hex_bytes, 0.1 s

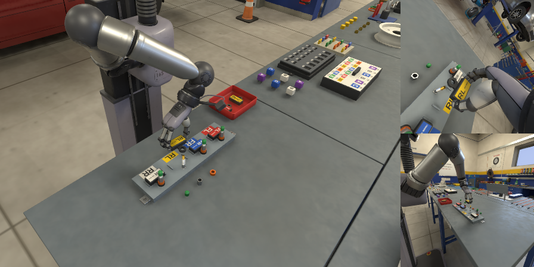R -43 559 574, 0 100 -1, -74 -1 -68, 52, tips 13 8 104, 20 72 105, 5 72 105, -8 36 47. Base. Camera 1524, 3 68 74, 100 -4 0

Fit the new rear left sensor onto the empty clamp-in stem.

7FD7FE80F8098037F08BE800800800800800800800800800800800800800800800
